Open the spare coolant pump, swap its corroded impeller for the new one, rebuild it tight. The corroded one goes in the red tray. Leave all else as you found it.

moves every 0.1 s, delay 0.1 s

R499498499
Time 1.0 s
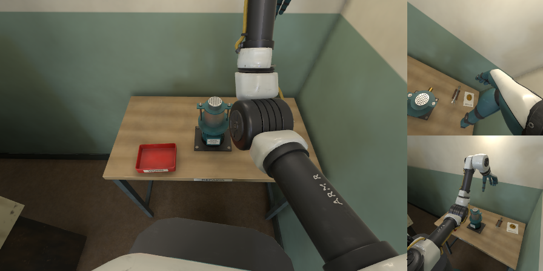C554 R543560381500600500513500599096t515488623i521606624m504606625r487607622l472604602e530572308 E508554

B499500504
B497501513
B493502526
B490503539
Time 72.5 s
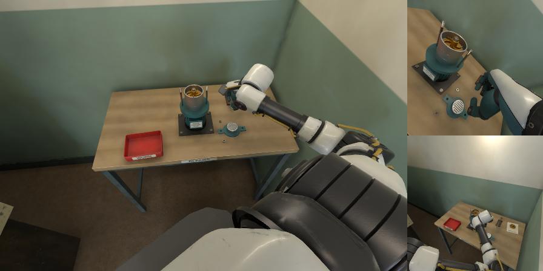C554 R529636390500600501467500594009t517531607i518565608m506544574r490540566l478539560e591597306 E464554

R476475499500501500500t501504497i502489495m500500498r500500498l500500498
R474477502500502500500t500500499i500498499m500500501r500500501l501500500
R472480504t501509497i501493497m500500499r500500499l501500499
R472483507500501500500t500500502i499505503m500500501r500500501l500500501
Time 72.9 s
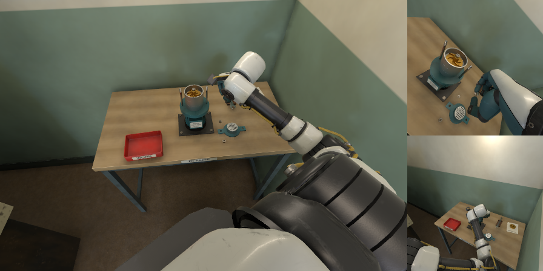C554 R520628390500600500469499595004t518532605i519559605m506543574r490540565l479539559e576608309 E464554

R471487510500501500500t500499502m500500501r500500501
R472489513
R472492516500501500500
R474494519500501499500
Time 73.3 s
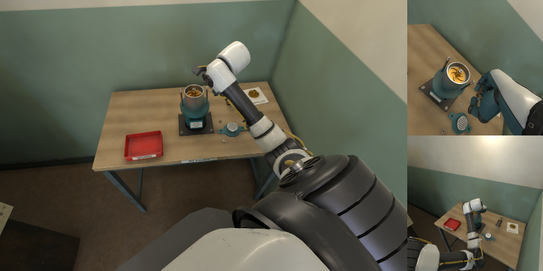C554 R510624395500600500470500595006t517532606i518563608m506543574r490540566l478539560e555615313 E464554

R476498522
R480503520500501500500
R486512516
R492517509501501500500
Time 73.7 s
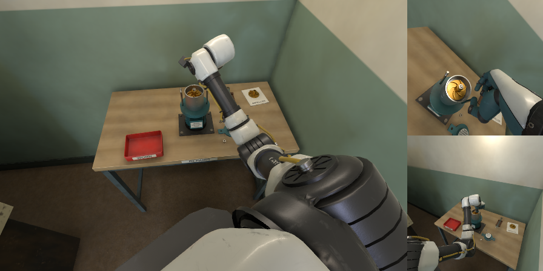C554 R502625403500600499471501596007t517531606i518563608m506543574r490540566l478539560e540614316 E464554

R497516504
R499510500
R500504498
R499500498
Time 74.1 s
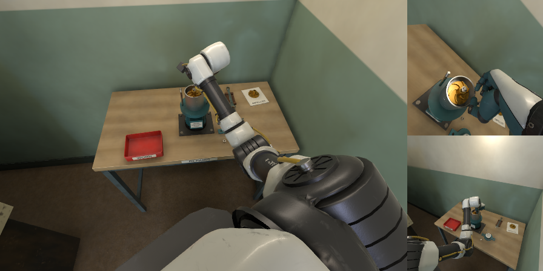C554 R501631404500600500471500596007t517531606i518563608m506543574r490540566l478539560e538616315 E464554

hold
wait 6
R500497498
hold
hold
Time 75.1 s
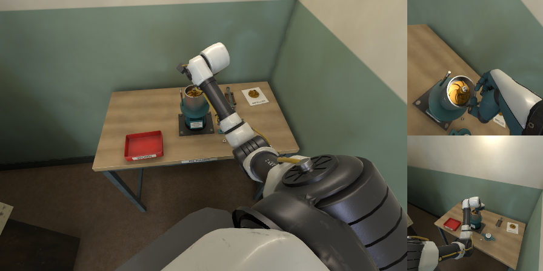C554 R501631404500600500471500596007t517531606i518563608m506543574r490540566l478539560e539616315 E464554

hold
R495500491
R488501485
R478501483
R472499488
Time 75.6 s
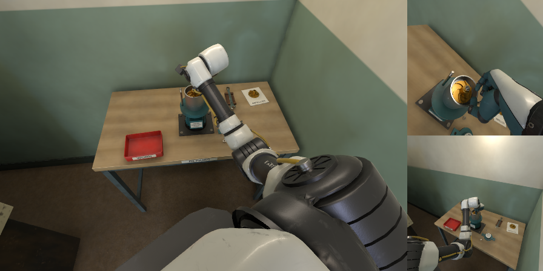C554 R498631401500600500471500596007t517531606i518563608m506543574r490540566l478539560e535618312 E464554

R476498500
R482500509
R505498515i500497499
R522498511i500499500
